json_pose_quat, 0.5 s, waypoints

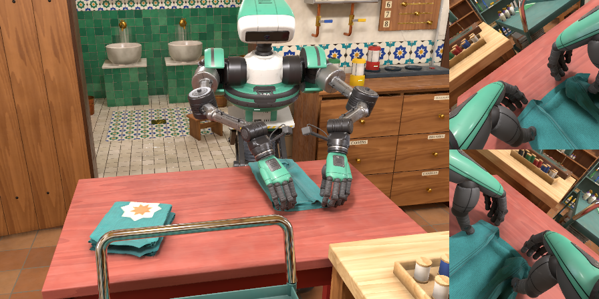R 722 -10 29, -10 16 -98, 93 38 -3, 51, tips 15 14 124, 21 80 125, 4 80 125, -13 81 122, -28 83 109. L 715 112 27, -5 -19 -98, -100 6 3, 46, tips 15 -17 124, 21 -77 125, 4 -77 126, -13 -78 122, -28 -80 110. Base. Camera 1882 -222 644, -93 3 -36, 4 100 -1
{"right": {"position": [0.722, -0.010, 0.029], "rotation": [0.086, -0.556, -0.826, -0.040], "gripper": 0.051, "thumb": [0.015, 0.014, 0.124], "index": [0.021, 0.080, 0.125], "middle": [0.004, 0.080, 0.125], "ring": [-0.013, 0.081, 0.122], "little": [-0.028, 0.083, 0.109]}, "left": {"position": [0.715, 0.112, 0.027], "rotation": [0.082, 0.683, -0.724, 0.053], "gripper": 0.046, "thumb": [0.015, -0.017, 0.124], "index": [0.021, -0.077, 0.125], "middle": [0.004, -0.077, 0.126], "ring": [-0.013, -0.078, 0.122], "little": [-0.028, -0.080, 0.110]}, "base": [0.000, 0.000, 0.000]}

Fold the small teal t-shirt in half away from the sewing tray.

{"right": {"position": [0.722, -0.010, 0.013], "gripper": 0.052}, "left": {"position": [0.715, 0.112, 0.013], "rotation": [0.083, 0.682, -0.724, 0.053], "gripper": 0.045, "middle": [0.004, -0.077, 0.125], "little": [-0.028, -0.079, 0.110]}}
